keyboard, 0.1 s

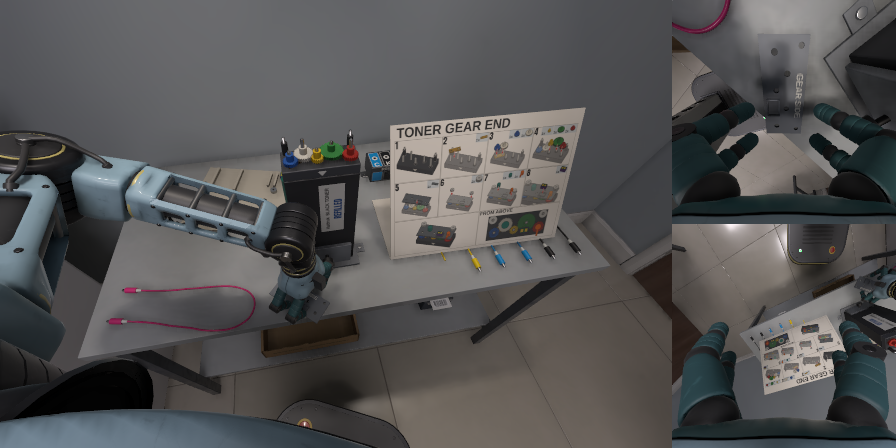R 319 99 162, 0 100 0, -97 0 25, 112, tips 19 -66 131, 19 66 131, -19 66 131, -19 -66 131. L -63 557 240, 0 100 0, 52 0 85, 55, tips 19 35 118, 19 -36 119, -19 -36 118, -19 36 118. Base. Camera 594, 0 79 61, 100 0 0

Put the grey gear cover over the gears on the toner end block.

L> x1
